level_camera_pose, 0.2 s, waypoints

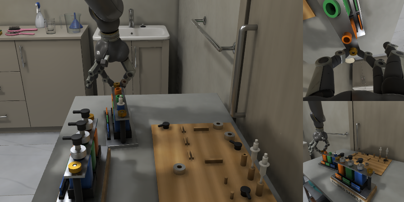R -126 406 1047, 4 96 26, -98 -2 22, 21, tips 0 -24 176, 30 94 176, 0 21 178, -30 94 176. Camera 537, 0 42 91, 100 0 0
R469602512504596526402498522021t500500500i500500500m500500500r500500500

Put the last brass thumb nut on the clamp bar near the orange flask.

R469602512513596524416498554006t500511496i500499500m500484494r500501500
